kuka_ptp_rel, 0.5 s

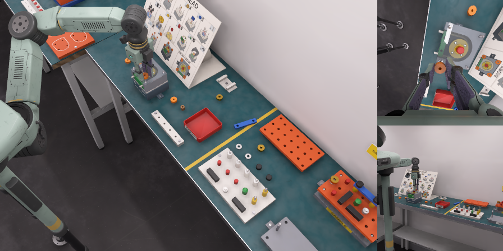R joints -42 113 77 103 65 96 -151, 674 -112 146, 0 0 -100, 100 -7 0, 24. Torso joints 569. Base. Camera 48 -783 1144, 44 34 -83, 58 -82 -3

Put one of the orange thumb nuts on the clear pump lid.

PTP_REL {A1 -0.73, A2 -0.33, A3 1.03, A4 1.05, A5 0.46, A6 -1.50, A7 -3.30}
GRIP(22.2)
